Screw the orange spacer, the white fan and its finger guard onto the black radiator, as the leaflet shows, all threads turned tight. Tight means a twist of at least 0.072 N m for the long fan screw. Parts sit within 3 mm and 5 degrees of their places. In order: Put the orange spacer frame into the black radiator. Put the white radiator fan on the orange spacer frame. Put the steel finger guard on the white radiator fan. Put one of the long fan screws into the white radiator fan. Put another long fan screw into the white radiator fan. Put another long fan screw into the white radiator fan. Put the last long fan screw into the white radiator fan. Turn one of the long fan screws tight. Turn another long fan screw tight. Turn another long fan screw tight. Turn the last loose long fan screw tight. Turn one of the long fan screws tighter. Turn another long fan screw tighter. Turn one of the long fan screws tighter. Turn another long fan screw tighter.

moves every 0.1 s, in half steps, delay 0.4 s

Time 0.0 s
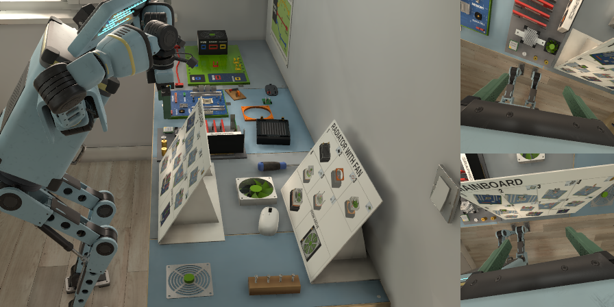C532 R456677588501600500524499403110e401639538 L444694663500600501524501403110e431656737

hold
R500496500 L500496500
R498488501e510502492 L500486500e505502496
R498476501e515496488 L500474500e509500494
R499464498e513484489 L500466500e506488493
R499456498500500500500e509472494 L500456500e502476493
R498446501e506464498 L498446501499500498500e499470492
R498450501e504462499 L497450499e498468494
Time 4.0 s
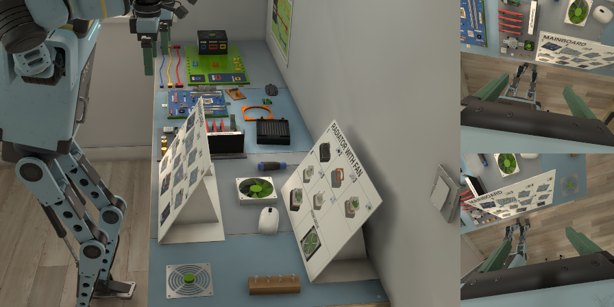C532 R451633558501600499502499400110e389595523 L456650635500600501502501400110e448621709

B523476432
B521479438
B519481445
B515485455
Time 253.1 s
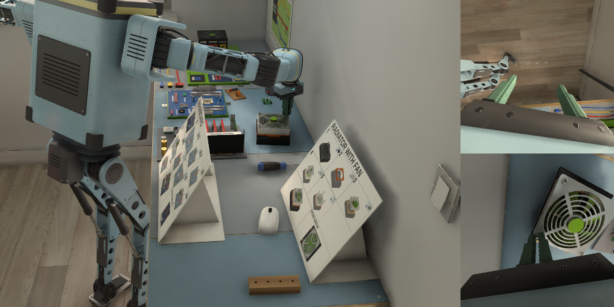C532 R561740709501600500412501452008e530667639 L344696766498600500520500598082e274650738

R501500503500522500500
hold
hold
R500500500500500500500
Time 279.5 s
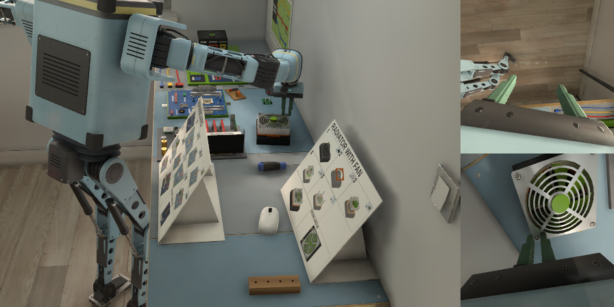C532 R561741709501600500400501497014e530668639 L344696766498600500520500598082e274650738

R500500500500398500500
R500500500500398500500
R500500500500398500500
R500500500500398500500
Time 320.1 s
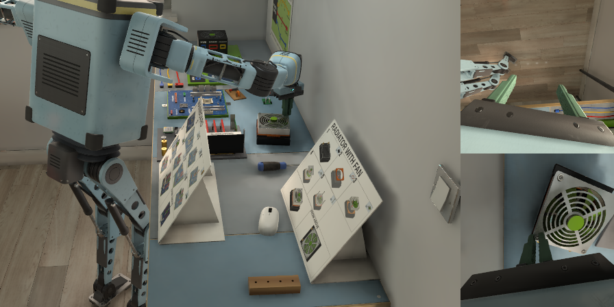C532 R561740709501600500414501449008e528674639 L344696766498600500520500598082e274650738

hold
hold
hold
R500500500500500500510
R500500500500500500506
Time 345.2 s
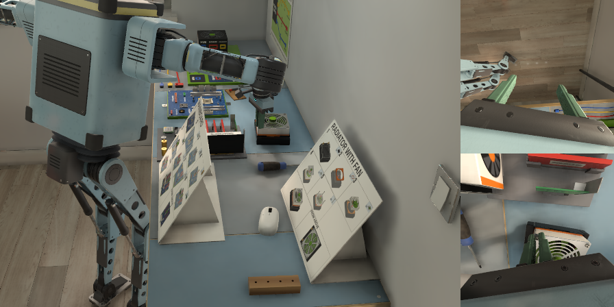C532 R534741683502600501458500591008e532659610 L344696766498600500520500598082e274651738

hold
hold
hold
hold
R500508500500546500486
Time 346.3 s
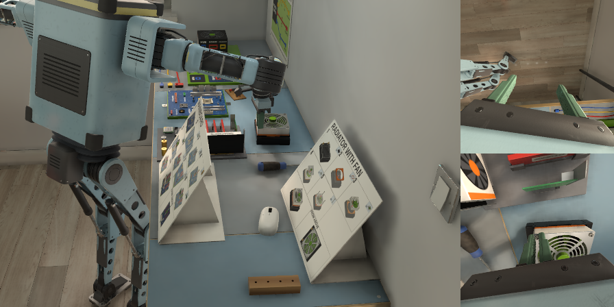C532 R534741683502600501489499599008e532659610 L344696766499600500520500598082e274651738

R497516501
R497516501500506500500
hold
hold
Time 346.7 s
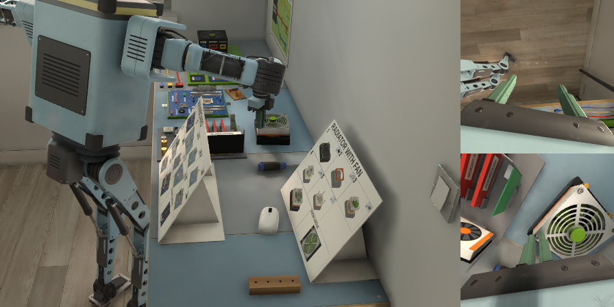C532 R534741683502600500565498576008e532660610 L344696766498600500520500598082e274651738

R502502501500500500500
hold
hold
hold
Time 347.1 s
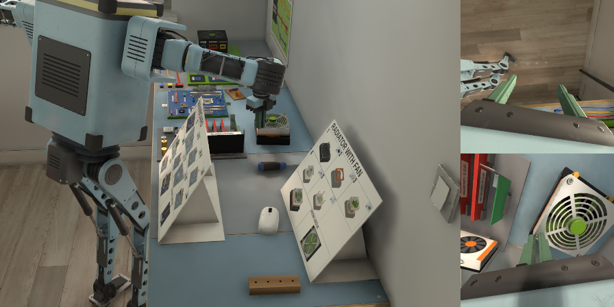C532 R534741683502600500574498568008e532660609 L344696766498600500520500598082e274651738

R500500500
hold
hold
hold
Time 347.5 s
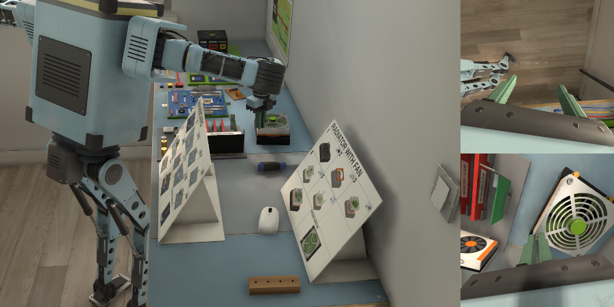C532 R534741683502600500574499568008e532660609 L344696766498600500520500598082e274651738

hold
R500500500500500500518
hold
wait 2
R500504500500476500500
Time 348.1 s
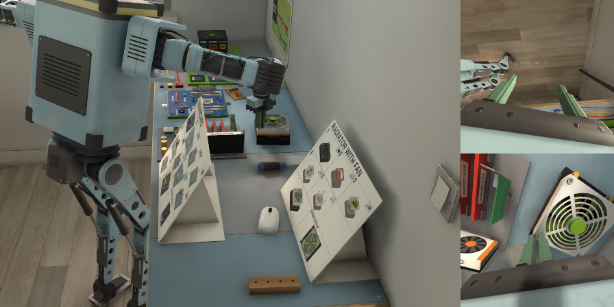C532 R534741683502600500574498568008e532660609 L344696766498600500520500598082e274651738

R499508502500434500500
R497508501500404500500
R497504501499394502500
R503500499497392501500
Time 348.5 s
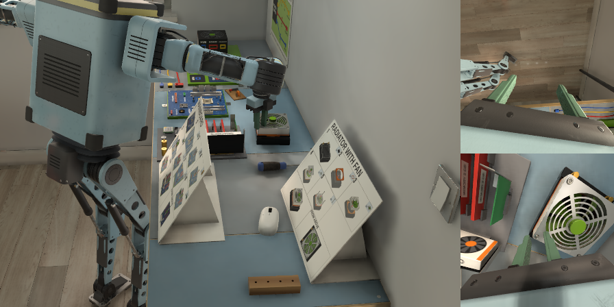C532 R534741683502600500574498568026e532660609 L344696766498600500520500598082e274651738

R511496498498390499500e503490503
R520494498500390500500
R527494501500394500500
R530496500501396498500
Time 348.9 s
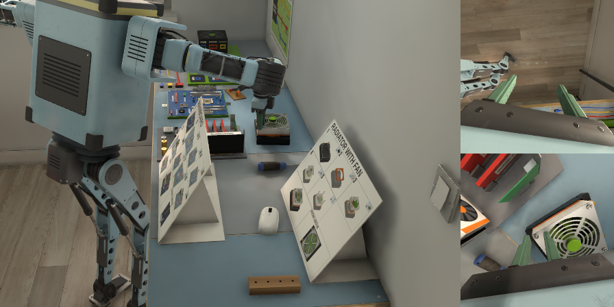C532 R534741683502600501521498598026e532660609 L344696766498600500520500598082e274651738

R530498500501396498500
R530498500498396499500
R530498500498396499500e502492507
R530498500500396500500e502490507
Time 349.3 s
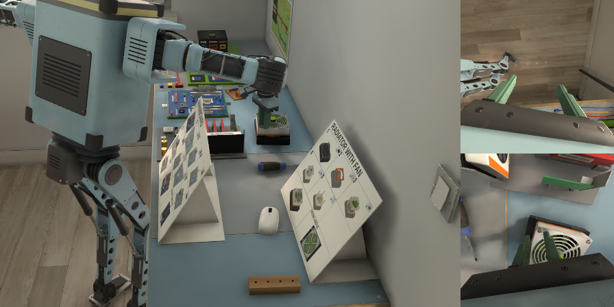C532 R537740683501600501451500587026e532659610 L344696766498600500520500598082e274651738

R530498498500396500500
R529498497501396498500
R530498500501398498500
R530498500500398500500
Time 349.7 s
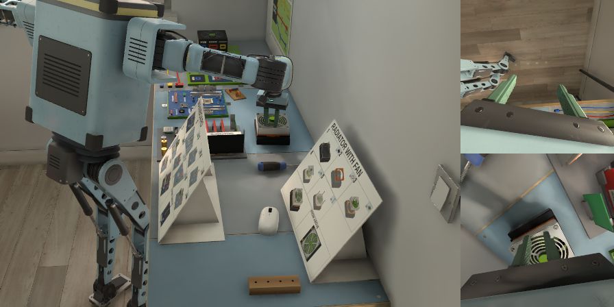C532 R545740683501600500401501517026e532658611 L344696766498600500520500598082e274651738

R530498500498396499500
R530498500499396497500e503494510
R525500500501396498500e503494510
R522502499500396500500e502498507
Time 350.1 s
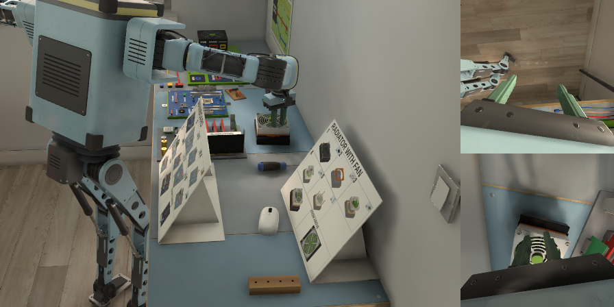C532 R550739683502600501413502451026e532658611 L344696766498600500520500598082e274651738

R518506498498394499500
R511510500498392499500
R504510501500392500500
R500508500501394498500
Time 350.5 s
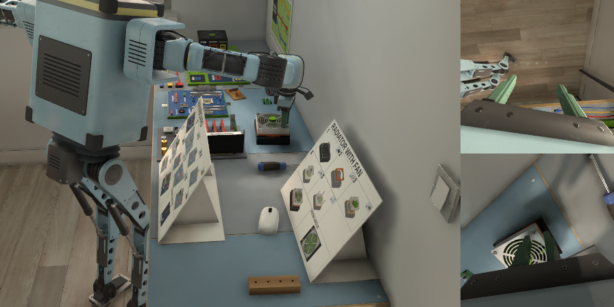C532 R557739683502600501483501402026e533657613 L344696766498600500520500598082e275651738

R498504499501424498500
R500500500500468500500
hold
R500500500
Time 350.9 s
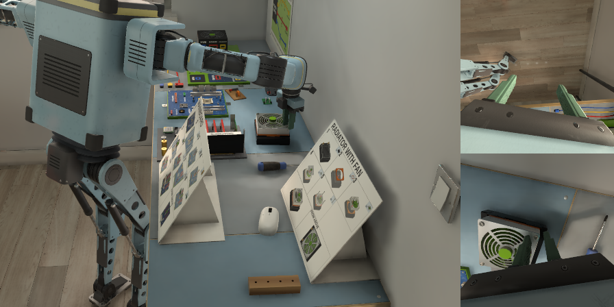C532 R560740683501600501559500419026e533658615 L344696766498600500520500598082e274651738

hold
hold
R499500502498500499500
R500500506
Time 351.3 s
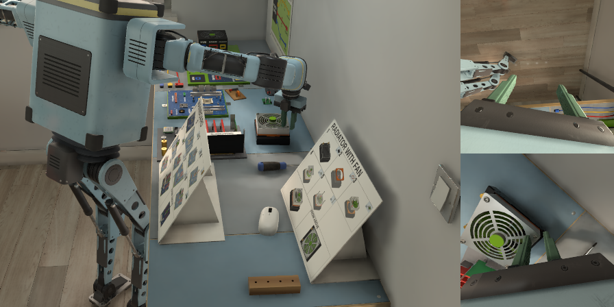C532 R560741683501600501583500444026e533658615 L344696766498600500520500598082e274651738

hold
hold
hold
R498500499500500500474
hold
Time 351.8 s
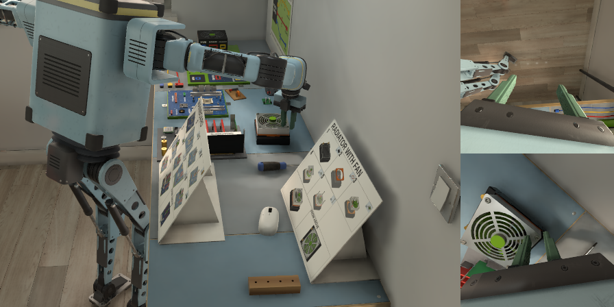C532 R560741684501600500583499444026e533659615 L344696766498600500520500598082e274651738

hold
R500502500
R500502500500524500500
R500500500500500500500
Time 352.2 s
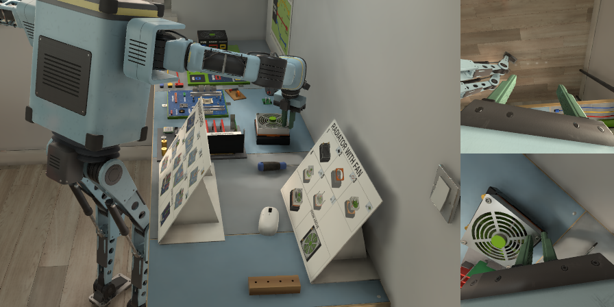C532 R560741684501600500583499444011e533659616 L344696766498600500520500598082e275651738

hold
hold
hold
hold
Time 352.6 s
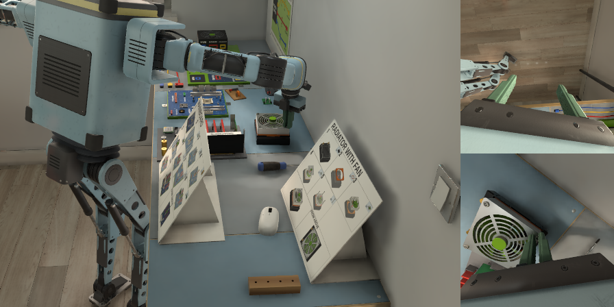C532 R560741684502600500578499438008e533659615 L344696766498600500520500598082e275651738

R500504500500500500510
R499508497500500500506
R499512496
R500514494
R502516494
hold
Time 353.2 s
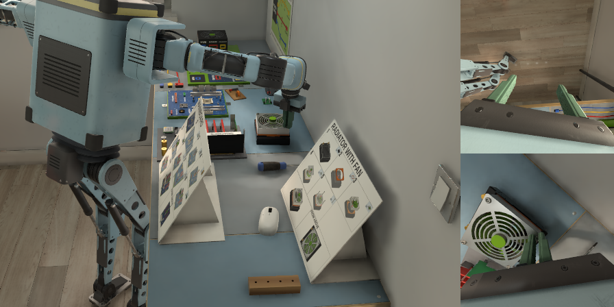C532 R560741684502600500583499444013e533659615 L344696766498600500520500598082e275651738

hold
hold
hold
R502516494498542499486
R502516494498584499500
